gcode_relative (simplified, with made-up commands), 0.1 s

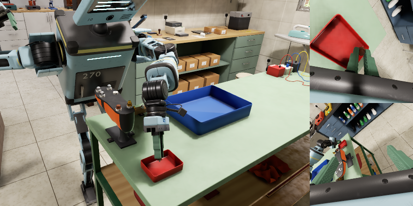R 202 -403 1181, 86 8 -51, -16 -90 -40, 110. L 743 -45 873, 51 -21 -83, 46 -75 47, 13. Base. Camera 1220 -382 1354, -75 49 -45, 53 85 4

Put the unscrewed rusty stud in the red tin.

T2 G91 G1 X-1.4 Y-1.5 Z-6.3 A0.0 B0.0 C0.0 S0.0
